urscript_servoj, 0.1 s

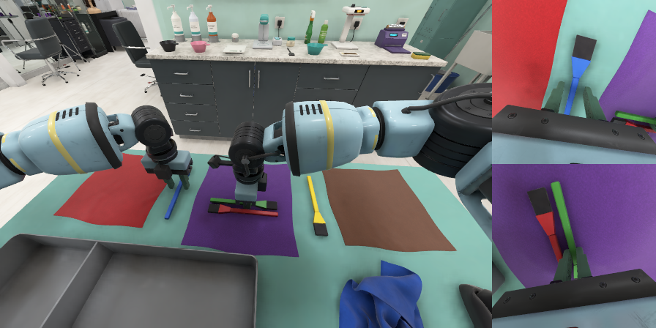R joints 128 12 -107 95 -85 73 -3, 478 -4 834, 1 1 -100, 99 -10 1, 11. L joints 117 41 -94 97 87 -84 53, 536 204 837, 0 -1 -100, -7 -100 1, 37. Torso joints 360. Base. Head 0 46. Camera 211 0 1262, 70 0 -72, 0 -100 0
servoj([2.2308, 0.2108, -1.8721, 1.6658, -1.4751, 1.2802, -0.0445]) # right
rq_move(230) # right
servoj([2.0503, 0.7083, -1.6348, 1.6982, 1.5242, -1.4686, 0.9237]) # left
rq_move(170) # left
set_torso([0.360])
set_base([0.000, 0.000, 0.0000])
set_head([-0.0007, 0.8007])

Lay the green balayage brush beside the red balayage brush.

rq_move(236) # right
servoj([2.0486, 0.7082, -1.6353, 1.6980, 1.5227, -1.4671, 0.9237]) # left
rq_move(184) # left
